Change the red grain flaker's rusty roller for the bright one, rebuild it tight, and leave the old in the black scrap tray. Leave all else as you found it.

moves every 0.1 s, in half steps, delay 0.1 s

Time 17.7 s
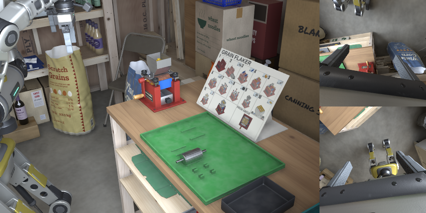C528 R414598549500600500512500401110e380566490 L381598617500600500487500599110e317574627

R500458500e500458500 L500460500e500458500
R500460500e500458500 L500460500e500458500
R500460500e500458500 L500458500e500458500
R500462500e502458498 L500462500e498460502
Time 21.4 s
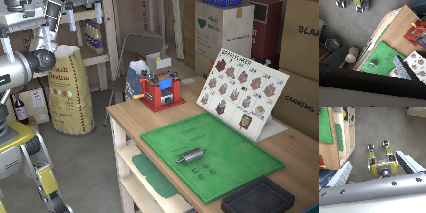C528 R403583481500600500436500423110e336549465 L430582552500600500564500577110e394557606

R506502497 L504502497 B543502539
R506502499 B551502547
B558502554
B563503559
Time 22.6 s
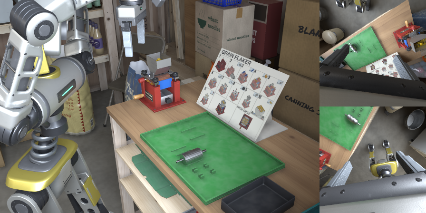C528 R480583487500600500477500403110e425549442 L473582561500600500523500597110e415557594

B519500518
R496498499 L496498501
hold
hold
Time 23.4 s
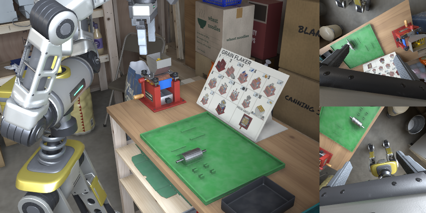C528 R487583489500600500482500402110e436549442 L476582563500600500518500598110e418557593

hold
L500500502
L501502506500494500500
L503506518498486498500
L503510530495476497500e495518521
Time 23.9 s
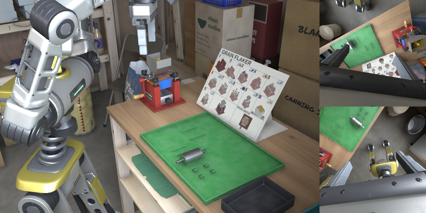C528 R487583489500600500482500402110e437549442 L477582564500600500515500599110e418557593

L505516542495466497500e495526529
L507522552496456499500e493530534
L508530558494448499500e494538537
L509538563492442499500e495546541
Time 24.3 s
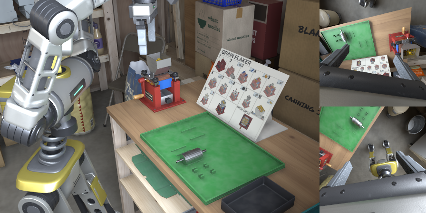C528 R487583489500600500482500402110e437549442 L478586574502600496488504599110e416562599

L511548567490438502500e497554545
L513558567490432504500e501558544
L516568562491430506500e505564544
L519574556491428508500e511568543
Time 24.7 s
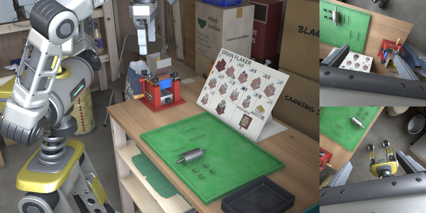C528 R487583489500600500482500402110e437549442 L480597588504599491443510582110e416573608

L524580549492428512500e521570539
L529586538494428513500e528574536
L533588525496432513500e535576531
L536586510498436512500e540572524
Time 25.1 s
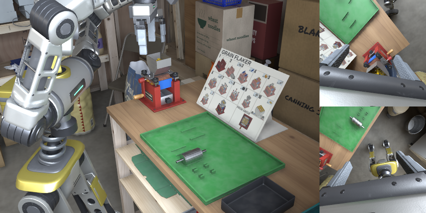C528 R487583489500600500482500402110e437549442 L486615597502599486409507541110e420589617

L538584500502438514500e545566517
L541578489504442513500e551562512
L543572481506446509500e552554506
L544562474507452507500e553548501
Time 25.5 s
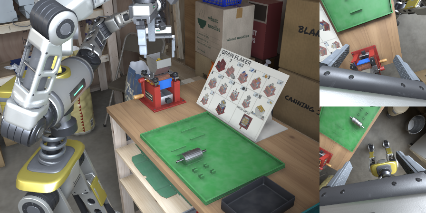C528 R487583489500600500482500402110e436549442 L494632596498599488400498498110e429604621

L542554471509458505500e552542497
L539544467511462502500
L535536468510466500500
L530528471508472501500
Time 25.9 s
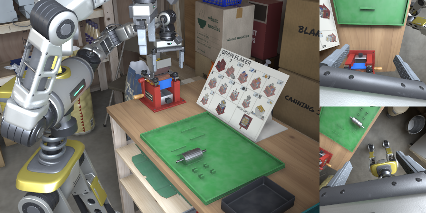C528 R487583489500600500482500402110e436549442 L503644590498600494406496467110e441613620

L524522474508478499500e533514492
Re500494498 L521518478508482497500e523504492
L516510485506488497500
L509504490502492498500
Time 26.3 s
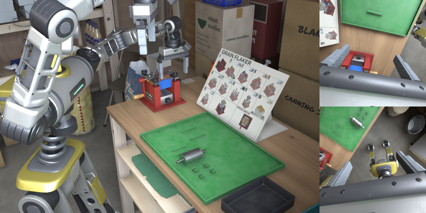C528 R487583489500600500482500402110e436548441 L508648585500600500412500452110e448616618

L503502495
L500502500500500500500
hold
L500500500
hold
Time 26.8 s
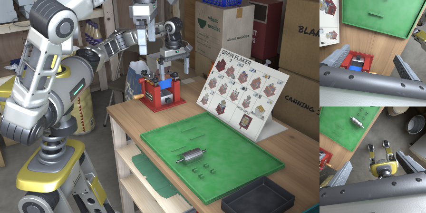C528 R487583489500600500482500402110e436548441 L509649584500600500413500451110e449617618

L499496508
L495490519
L488480538
L483472556
L478464577
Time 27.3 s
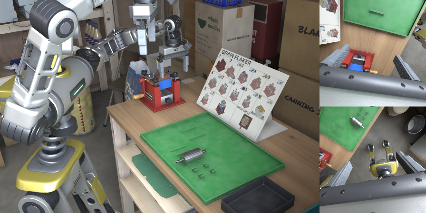C528 R487583489500600500482500402110e436548441 L508646588500600500413500451110e447616618

L473458594e457484511
L470456602e461488509
L469460605
L469468607
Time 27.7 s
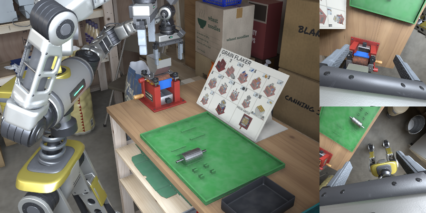C528 R487583489500600500482500402110e437549442 L503638607500600500413500451110e438612621

L469478608e468478501
L469492607e470470501
L472506600e471464499
L477520581e477462498
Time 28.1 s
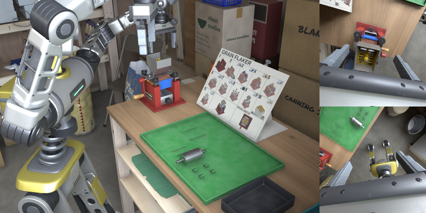C528 R487583489500600500482500402110e437549442 L496633630500600499413500451110e431607621

L484528560e481462495
L491528534e487472496
L496522513e491484497
L498514502e494492499
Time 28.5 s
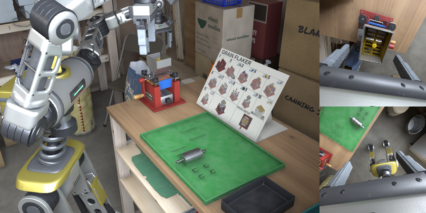C528 R487583489500600500482500402110e436549442 L492638643500600500413500451110e426600620

L500506500e500496500
L502500500500500500500
hold
L500502500
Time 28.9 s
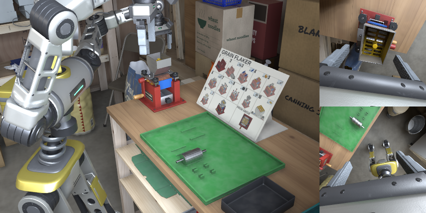C528 R487583489500600500482500402110e436549442 L492640644500600500413500451110e426599620

L497512496
L495524493
L495544493
L497560494
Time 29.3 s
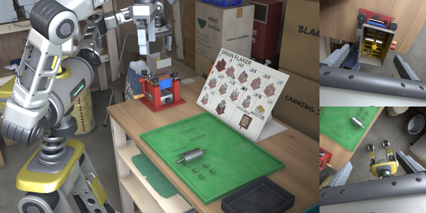C528 R487583489500600500482500402110e437549442 L492642643500600500413500451110e424599620

L497556496
L500540498
L500520500
L500506500
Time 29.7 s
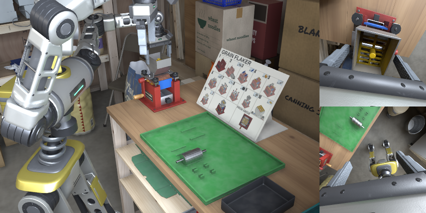C528 R487583489500600500482500402110e437549442 L491653642500600500413500451110e423599620

hold
hold
L500500500500500500460
L500500500500500500460
L500500500500500500460
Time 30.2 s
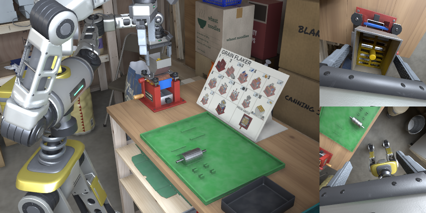C528 R487583489500600500482500402110e436549442 L491654642500600500413500451108e423599620

L500500500500500500460
L500500500500500500490
L500500500500500500490
L500494500500500500490
L500480500
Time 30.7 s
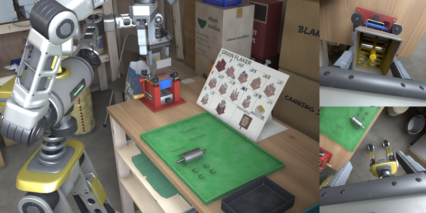C528 R487583489500600500482500402110e436549442 L491654642500600500413500451080e423599620

L501464496
L504448485
L510448464
L520464428
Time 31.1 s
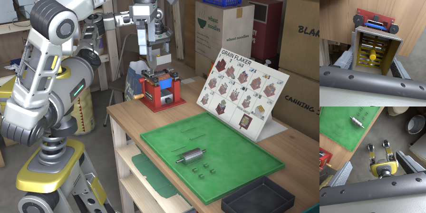C528 R487583489500600500482500402110e437549442 L492647641500600500413500451080e423599620

L530484398
L535496383e525518504
L541506380e548538506
L549516382
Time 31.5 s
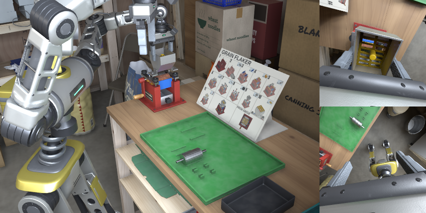C528 R487583489500600500482500402110e436549442 L497643621500600500413500451080e426600620

L558524385
L565530390
L570534395
L572536399e610572453
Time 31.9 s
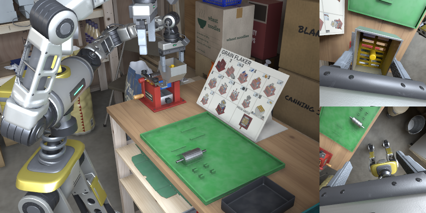C528 R487583489500600500482500402110e436548442 L509647597500600500413500451080e445615619

L575538400e593532452
L575538400e587506449
L575540400e582502444
L575540402e577500439
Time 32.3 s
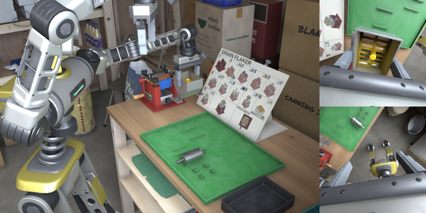C528 R487583489500600500482500402110e436549442 L525656575499600500413499451080e466625609

L575542402e575504429
L575542402e572510419
L575542402
L573542405
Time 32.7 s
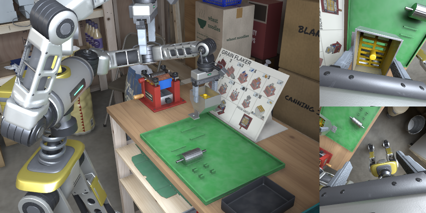C528 R487583489500600500482500402110e436549442 L540665554499600500413499451080e483627593

L568548412
L555562428
L538572451
L519572479
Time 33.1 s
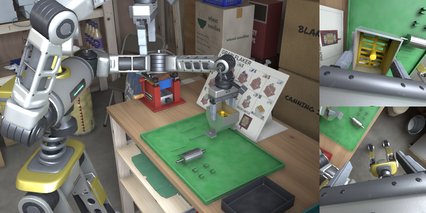C528 R487583489500600500482500402110e436549442 L554675535499600500413499451080e493629572

L506560497
L501540504
L500522502
L500510502
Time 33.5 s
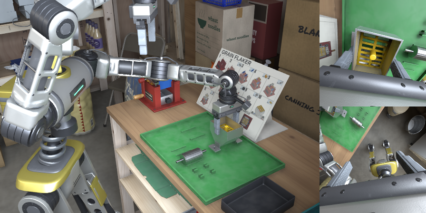C528 R487583489500600500482500402110e436549442 L557687532500600500413500451080e494634567

hold
hold
hold
hold
L498502500500500500530
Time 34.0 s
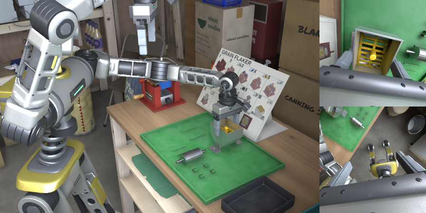C528 R487583489500600500482500402110e436549442 L557689532500600500413500451080e494634567

hold
hold
hold
L502494500
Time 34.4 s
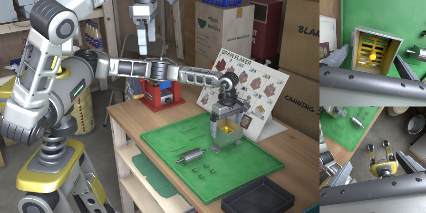C528 R487583489500600500482500402110e436549442 L557689532500600500413500451110e494634568

L502482500
L500462500
L498436502500502500500
L492420512500506500500
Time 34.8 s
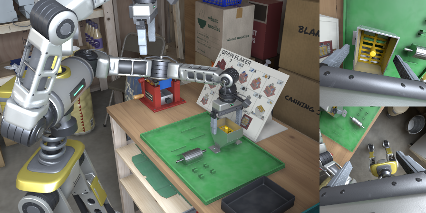C528 R487583489500600500482500402110e436549442 L557683532500600500413500451110e494633568

L473422533500518500500
L453436559500530500500
L437458583500542502500
L425474596500550502500
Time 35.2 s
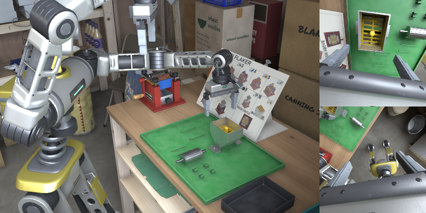C528 R487583489500600500482500402110e437549442 L550668541501600500406500465110e492627578

L419484601500552502500
L418486603500554502500
L418486603500554502500
L418486603500554502500
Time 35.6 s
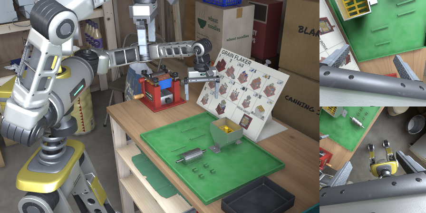C528 R487583489500600500482500402110e437549442 L533664563500600500400500503110e477625599

L418486603500554502500
L418486603500554502500
L419484601500552500500
L419486601500552502500
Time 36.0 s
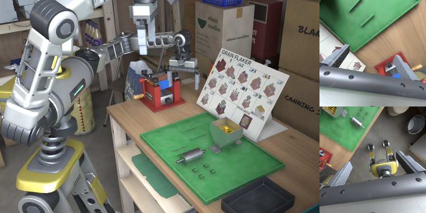C528 R487583489500600500482500402110e437549442 L516661585500600500409500542110e455619615

L420486603500552502500
L421488600500552502500
L421492598500552502500
L428496591500548502500
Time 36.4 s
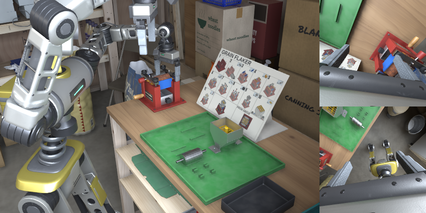C528 R487583489500600500482500402110e437549442 L499658606500600500431500573110e432610621

L440502577500542500500e432482495
L457508556500534500500
L473512533500524500500
L487514516500514502500
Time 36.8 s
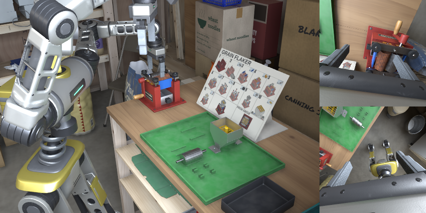C528 R487583489500600500482500402110e437549442 L488659621500600500455500589110e416605621

hold
hold
hold
L502508500500500500460
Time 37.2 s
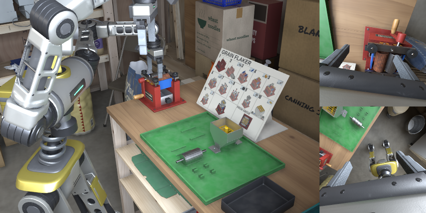C528 R487583489500600500482500402110e436549442 L487660622499600500458500591110e415605621

L502520500500500500460
L502532502500500500460
L500540500500500500472
L500534500
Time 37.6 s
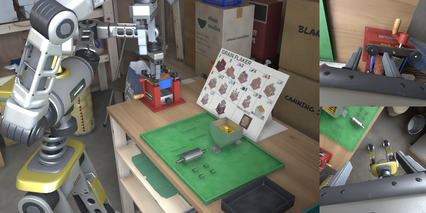C528 R487583489500600500482500402110e436549442 L487665622499600500458500591042e415605621

L500522500
L500510500
hold
hold
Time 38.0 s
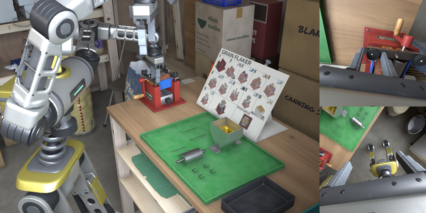C528 R487583489500600500482500402110e436549442 L487669622499600500458500591042e416605621

L500498500502500498460
L500500500502500498460
L500500500500500500461
hold
L500500500500492500500
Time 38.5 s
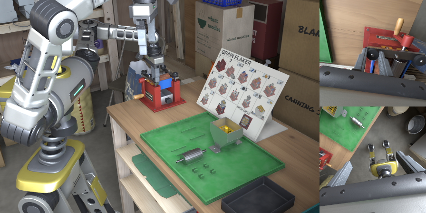C528 R487583489500600500482500402110e436549442 L487669622500600500458500591028e415605621

L500500500500452500500
L500500500500410500500e500502500
L500500500500386500500
L500500500500382500500
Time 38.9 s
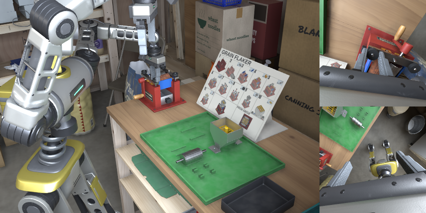C528 R487583489500600500482500402110e436549442 L487669622500600500431500573028e415604621

L500500500500382500500
L502500500500384500500e498500500
L502500500500384498500
L502500500500384498500
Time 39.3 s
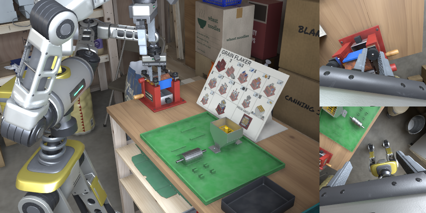C528 R487583489500600500482500402110e436549442 L487669622500600500400500495028e416604620

L502500500500384500500
L502500500500384500500e500498500
L502500500500382498500
L502500500500382498500
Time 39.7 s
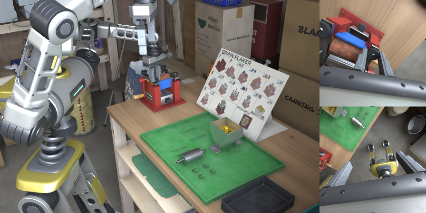C528 R487583489500600500482500402110e436549442 L487669622500600500438500421028e416603620

L502500500500384500500e502498500
L502500500500384500500
L502500502502384500500
L502500502502384500500
